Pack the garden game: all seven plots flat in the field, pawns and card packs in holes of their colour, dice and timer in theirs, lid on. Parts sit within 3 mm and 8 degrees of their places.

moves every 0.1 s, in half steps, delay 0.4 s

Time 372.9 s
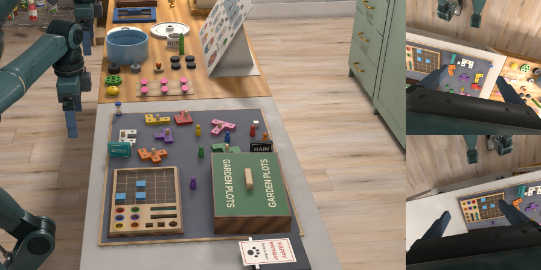C532 R425679551500600500490500600110e394636483 L420670642500600500491500600110e377629702

hold
B502497495
B507491481
B514482463
B520474449
B522470443
B522470442
B519475449
B515481461
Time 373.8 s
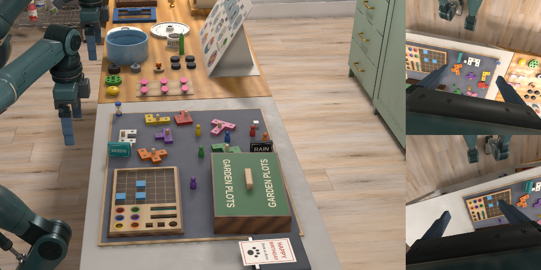C532 R426679536500600499500501600110e389635471 L430670626500600499501501600110e393629691

B508490480
hold
hold
hold
hold
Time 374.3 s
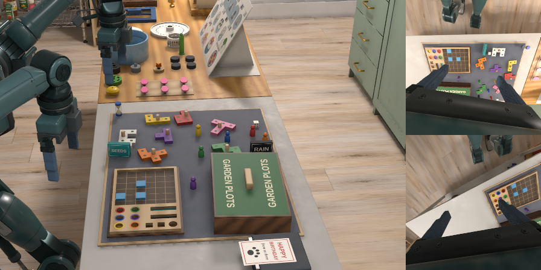C532 R426679509500600500516500599110e379636451 L444670597500600500517500598110e418629667

hold
hold
L501502502500500500460
L507510512500498500460
L517520528500494500460
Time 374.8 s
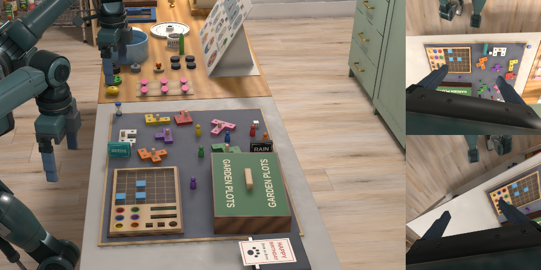C532 R426679510500600500516500599110e379636451 L444670598500600500517500599110e418629668

L530534547500488500460
L540546562500484500460
L545552574500478500460
L544554576500474500460e481536542
L546554576500472500460e481532536
L546554576501472498466
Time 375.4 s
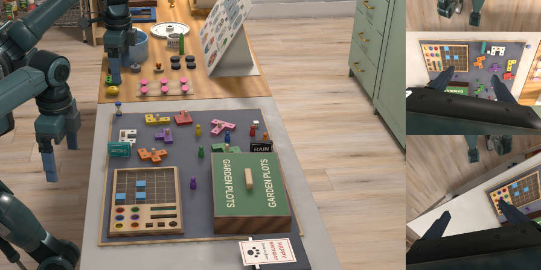C532 R426679510500600500516500599110e379636451 L448675606500600500511500599075e416635674

L546556576501470498500
L546554576500468500500
L546554575500466500500
L546554575502466501500
L546554576502466499500e493516510
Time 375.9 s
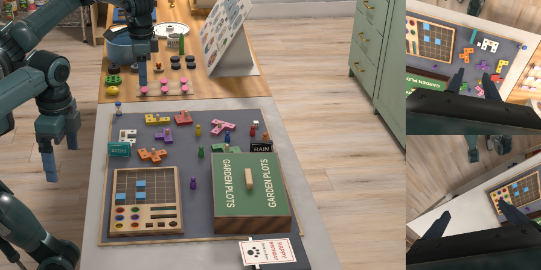C532 R426679510500600500516500599110e379636451 L461690626501600499486501599033e411645684

L546554575501468498500
L546556576501470498500
L545560574500472500500
L542566569500472500500
L539570564501474498500
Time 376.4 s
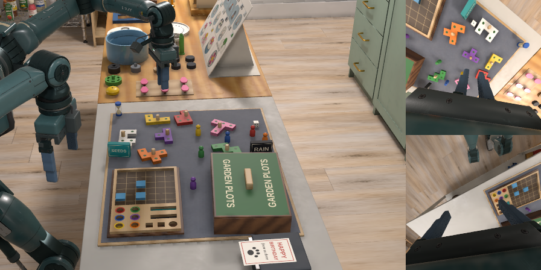C532 R426679510500600500516500599110e379636451 L473704647501600500456501590021e410652688

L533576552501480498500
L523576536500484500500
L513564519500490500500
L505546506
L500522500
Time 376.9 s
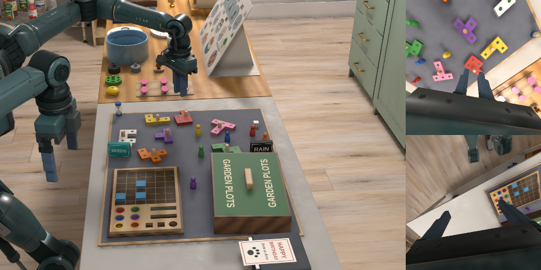C532 R426679510500600500516500599110e379636451 L485722666501600499434501575021e413658687

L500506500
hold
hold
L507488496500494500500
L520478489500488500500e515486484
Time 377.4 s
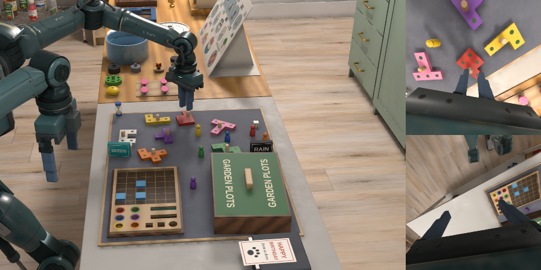C532 R426679510500600500516500599110e379636451 L487735669501600499430501571021e415662685

L542484479500478500500
L555496471500472500500
L545512476500478500500
L525520487501488498500
L509516497501494498500
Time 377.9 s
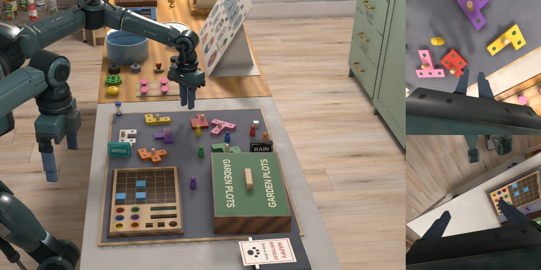C532 R426679510500600500516500599110e379636451 L490732668501600499426501567021e419660682

hold
hold
hold
L503494497500502500500
L508492494
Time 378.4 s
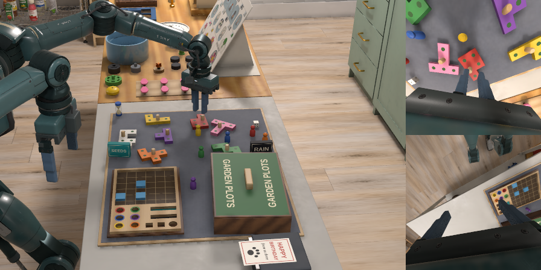C532 R426679510500600500516500599110e379636451 L498735664501600499417501555021e425662675

L510498495499502502500
L507508498
hold
hold
L500500500
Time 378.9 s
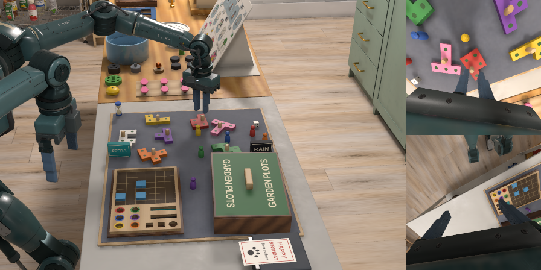C532 R426679510500600500516500599110e379636451 L500734663501600499417501556021e426662674

hold
L500502500
L500508500501500498500
L502514501
L501520502
L500524500
L498522499
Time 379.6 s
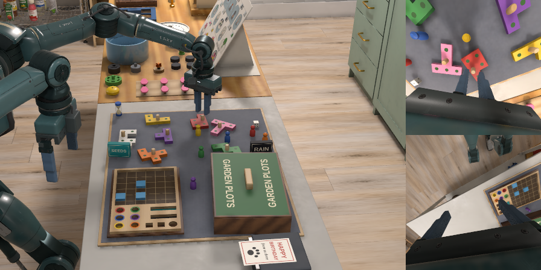C532 R426679510500600500516500599110e379636451 L500735663501600499418501557021e427663673

L500514500
L500508500
hold
hold
L500500500
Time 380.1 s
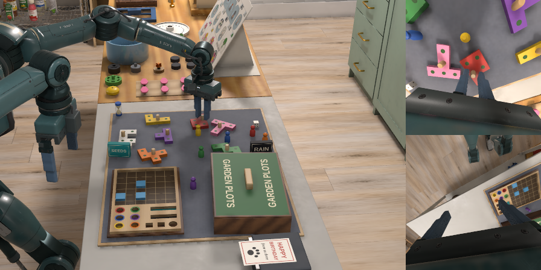C532 R426679510500600500516500599110e379636451 L500740663501600499417501556021e428665673

L500500500500500500486
hold
hold
hold
L500496500
L500480500
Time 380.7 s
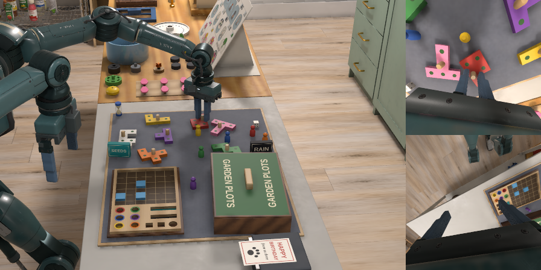C532 R426679510500600500516500599110e379636451 L500741663501600499418502557017e428666673

L497462495500496500500
L484442476500484500500
L470434455500472500500
L456448432500464500500e477460520
L443470418499456502500e481464513
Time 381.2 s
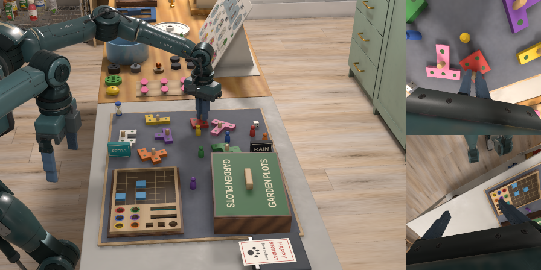C532 R426679510500600500516500599110e379636451 L500738663501600499417502556011e427664673

L438486408499450502500
L438494408499446502500
L440498409500444500500
L438500408500442500500
L438502408498440501500e513480479
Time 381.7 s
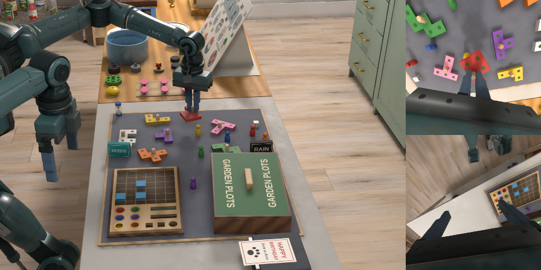C532 R426679510500600500516500599110e379636451 L489726646501600500404501528011e422654678

L440500409498440501500
L438500408500442500500
L438500408500444500500
L439502411500448500500
L440508409498452501500e527480445
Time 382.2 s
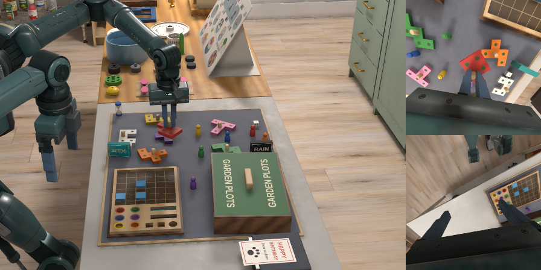C532 R426679510500600500516500599110e379636451 L474726624501600500402501481011e423651675

L442520414498460501500
L449532426500466500500
L470540455500478500500
L489540482
L499524498
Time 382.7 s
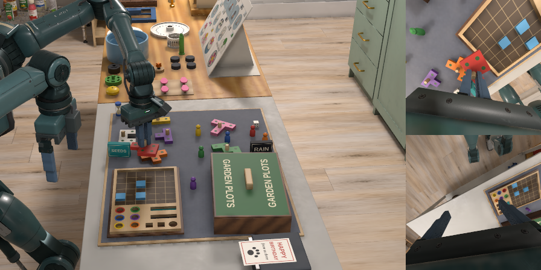C532 R426679510500600499516500599110e379636451 L456727597500600500425500434011e431645660

hold
hold
L499500502
hold
L500502500
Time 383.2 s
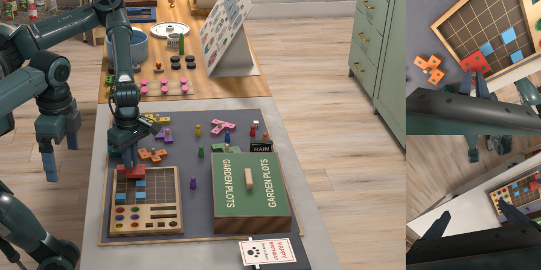C532 R426679510500600500516500599110e379636451 L450735589500600500434500425011e434647654

L500506500500498500500
L500510500
L500512500
L500514500
L500514500
L500510500
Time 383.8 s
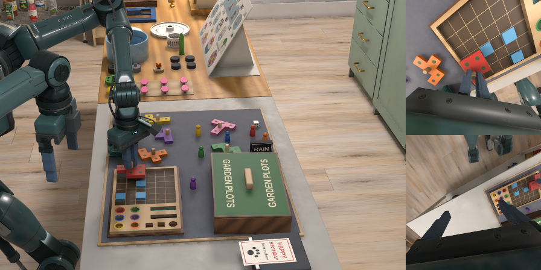C532 R426679510500600500516500599110e379636451 L450736589500600500435500424011e435648654

L500504500
hold
hold
L500500500500500500510
hold
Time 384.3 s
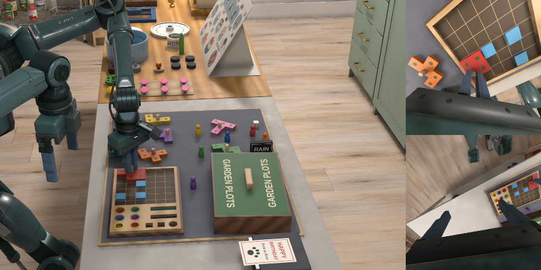C532 R426679510500600500516500599110e379636451 L450739589500600500435500424011e435649654

hold
hold
L500492500
L499474502500502500500
L505458518500510500500
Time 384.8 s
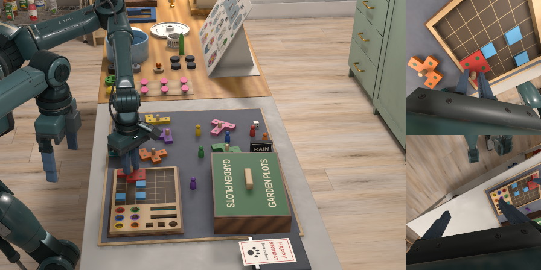C532 R426679510500600500516500599110e379636451 L450739589500600500435500424021e435649654

L511450547500522500500
L515458575500532500500e460486571
L518474593500540500500e452502584
L519488602500548500500e448530589
L521496604500552500500
L521500604502554501500
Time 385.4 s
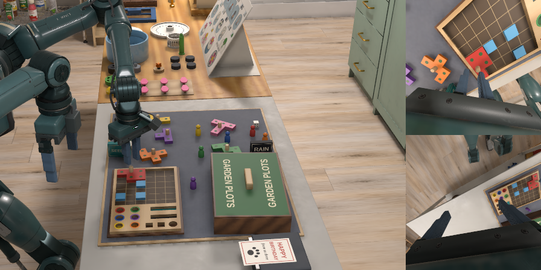C532 R426679510500600500516500599110e379636451 L451731594500600500429500430021e432646660

L521500603502556501500
L521500603500558500500e446540555
L523502605500558500500
L520502606500554500500
L521502603502550501500
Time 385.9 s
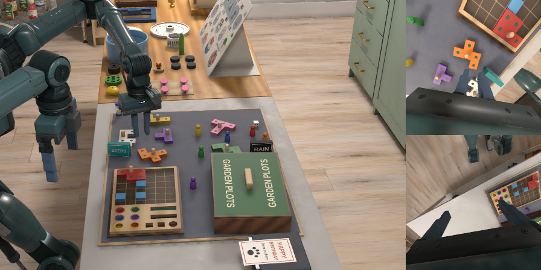C532 R426679510500600500516500599110e379636451 L457728623500600500404500471021e414653685

L521508598502544501500
L518520593500538500500
L514528571500526500500
L506534535501514498500
L502528509
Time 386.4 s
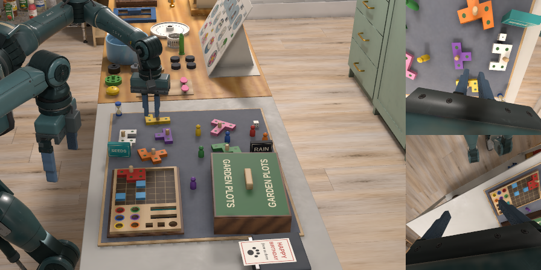C532 R426679510500600500516500599110e379635451 L463728651500600499402500520021e401661695

L500514500
hold
hold
L501508498502500501500
L499514498
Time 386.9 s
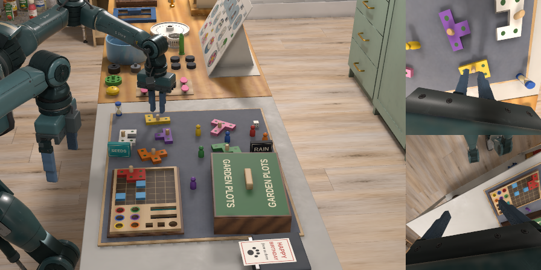C532 R426679510500600500516500599110e379635451 L465735664501600499407501536021e398664697

L498520499
L500522500
L500520500500498500500
L500514500
L500508500
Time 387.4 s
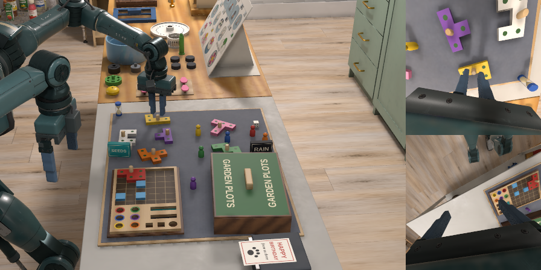C532 R426679510500600500516500599110e379635451 L465737663501600500407501536021e399664696

hold
hold
hold
L500498500500500500486
hold
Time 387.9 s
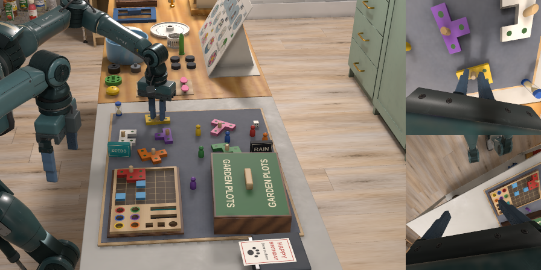C532 R426679510500600500516500599110e379635451 L465741663501600500406501535021e400665696

hold
hold
L500490500500498500500
L500472500500494500500
L501454482500474500500
L504444451500442500500
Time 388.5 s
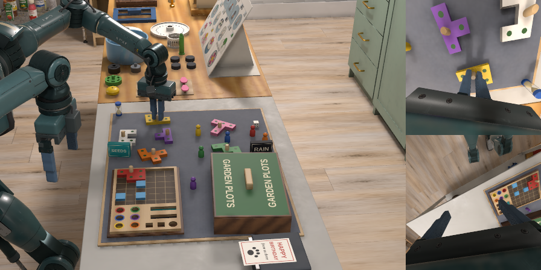C532 R426679510500600500516500599110e379635451 L465741663501600500406501535011e400665696

L505450426500418500500
L505468414499404502500
L505488414499398502500
L504496416500394500500e548482464
L505498420501394498500e544478463
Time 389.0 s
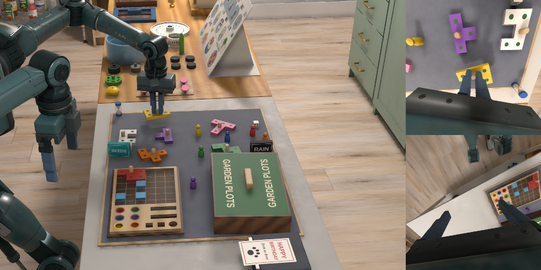C532 R426679510500600500516500599110e379635451 L465732659501600500401501514011e401663695

L505498422500396500500e543484463
L504500424500396500500e541484460
L505500426500394500500
L506500425500394500500
L505500422498396499500
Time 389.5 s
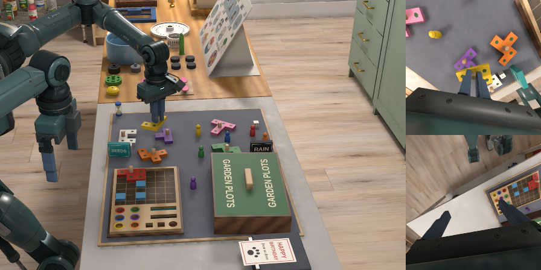C532 R426679510500600500516500599110e379635451 L467728636500600500430500428011e413658687

L506502418500396500500e540486445
L507502414500396500500e540482435
L507508406500398500500
L505516406500406500500
L505526422500428500500
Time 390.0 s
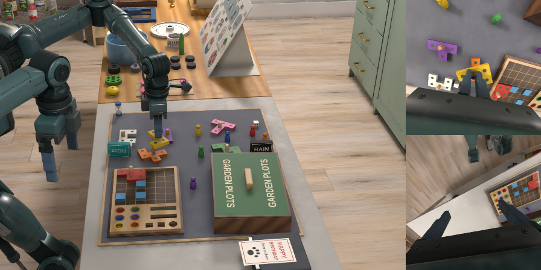C532 R426679510500600500516500599110e379635451 L468728613500600499529499404011e427654671

L503534461500462500500
L501530490498486499500
L500516500
hold
hold
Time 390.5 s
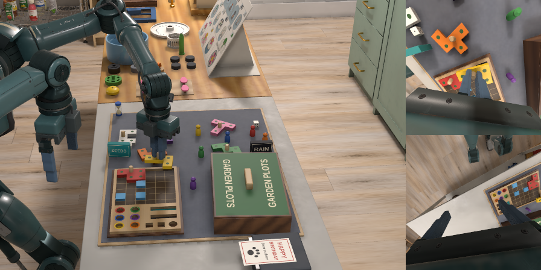C532 R426679510500600500516500599110e379636451 L470731592499600499587500451011e436653655

hold
L499502502500498500500
L499506502
L500510500
L500512500
L500514500
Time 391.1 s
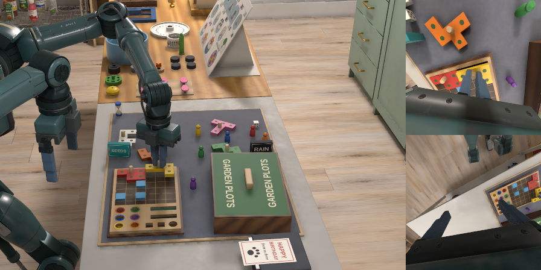C532 R426679510500600500516500599110e379636451 L470735590500600498590499456011e437655654

L500512500
L500508500
hold
L500500500
hold
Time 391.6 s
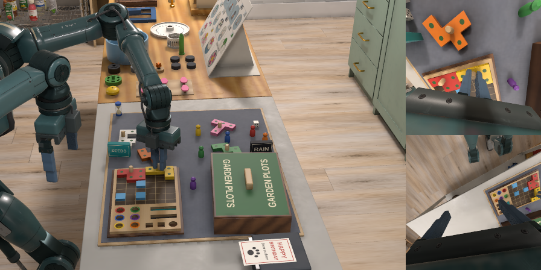C532 R426679510500600500516500599110e379636451 L470738590500600498590500457011e437657653

L500500500502500501510
hold
hold
hold
L500498500
L500484500
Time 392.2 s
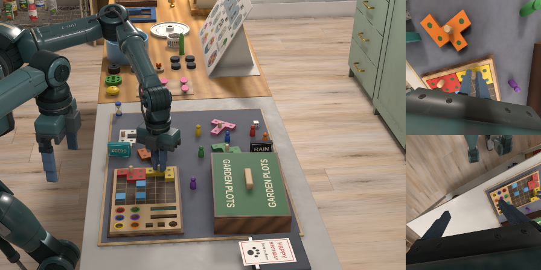C532 R426679510500600500516500599110e379636451 L470739590500600499590500457018e437657653

L501466504
L503454530500498500500
L505452560
L506466583500496500500e463480568
L505482595
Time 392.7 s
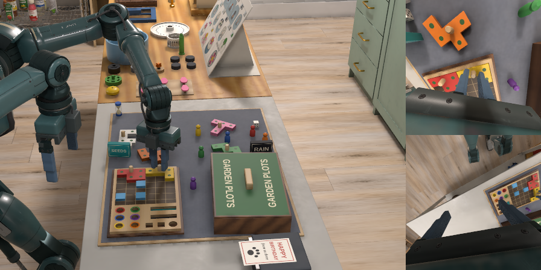C532 R426679510500600500516500599110e379636451 L470735591500600499590500457021e437656654

L505492600500496500500
L508498605502496501500
L508502605502496501500
L507506600
L507514594501498498500
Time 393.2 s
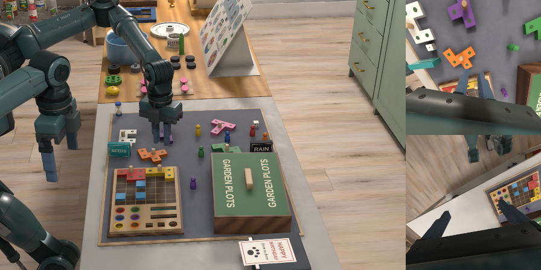C532 R426679510500600500516500599110e379636451 L471728612500600499592499460021e427653671

L506524583501496498500e469512533
L503532551
L501532517
L501522502502500501500
hold
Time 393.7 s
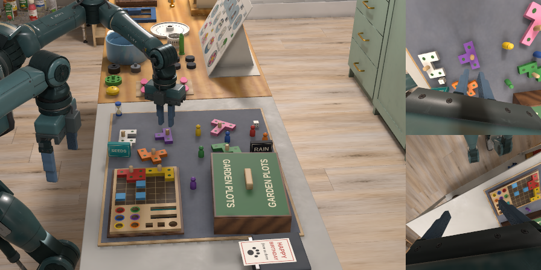C532 R426679510500600500516500599110e379636451 L473731638501600499593499463021e416657684

hold
hold
L498506499
L498514499498502501500
L498520499
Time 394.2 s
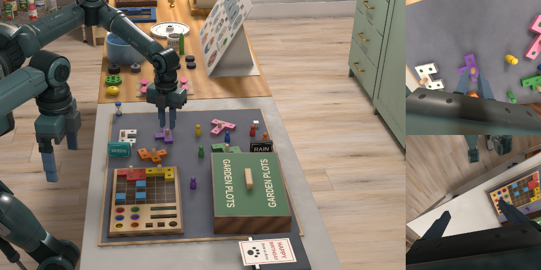C532 R426679510500600500516500599110e379636451 L473735641501600500593499463021e416658684

L500522500500500500500
L500520500
L500516500
hold
hold
hold
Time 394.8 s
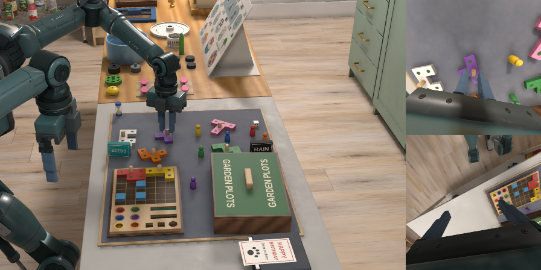C532 R426679510500600500516500599110e379636451 L473739641500600499593499462021e416659684

L500500500500500500486
hold
hold
hold
L500490500500502500500
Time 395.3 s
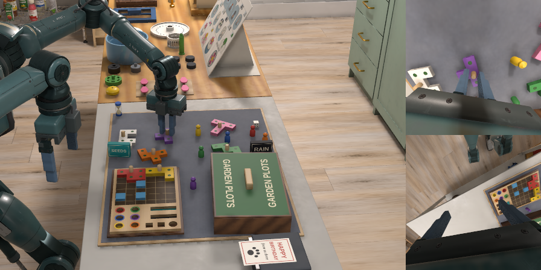C532 R426679510500600500516500599110e379636451 L473741641500600499593499462017e417660684

L500474500500504500500
L494458486500524500500
L482446463500554500500
L476450443500576500500
L470468433500590500500e516480480
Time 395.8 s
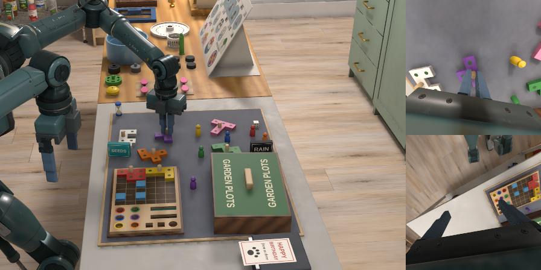C532 R426679510500600500516500599110e379636451 L473739641500600499592499461011e417660684

L471484429500596500500
L470492433500596500500
L472498435499598502500
L473500438499598502500
L474500440498598499500e524492470
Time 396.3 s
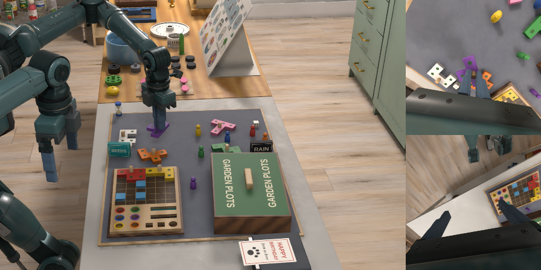C532 R426679510500600500516500599110e379636451 L467728626501600500545500411011e419655681

L474500440498598499500
L472500439500598500500
L474500440500598500500
L474500440500596500500
L473500436500598500500e526494456
